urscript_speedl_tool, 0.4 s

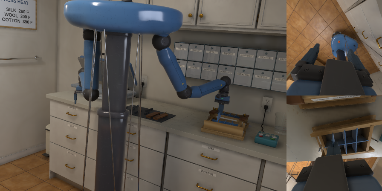R 583 459 1788, 0 100 0, 90 0 -44, 3. L -410 499 1912, 0 100 0, 99 0 11, 94. Base. Camera 591, 2 21 98, 100 -9 0

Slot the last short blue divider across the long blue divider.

speedl(in_tool([0.000, 0.000, 0.010, 0.00, 0.00, -0.01]), a=5) # right
rq_move(255) # right
speedl(in_tool([0.000, 0.000, 0.000, 0.00, 0.00, 0.00]), a=5) # left
rq_move(0) # left
set_base([0.000, 0.000, 0.000])
